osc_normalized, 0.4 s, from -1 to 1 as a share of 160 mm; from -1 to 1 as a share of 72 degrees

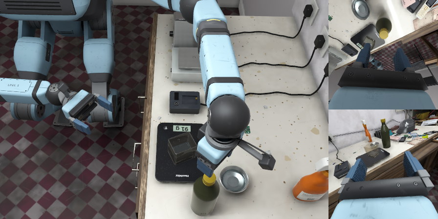R 538 275 854, 54 84 5, 84 -54 0, 94. L 753 601 1013, -1 -1 -100, 75 -66 0, 60. Camera 1095 494 1670, -59 -1 -81, -3 100 0

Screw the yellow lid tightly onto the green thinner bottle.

done
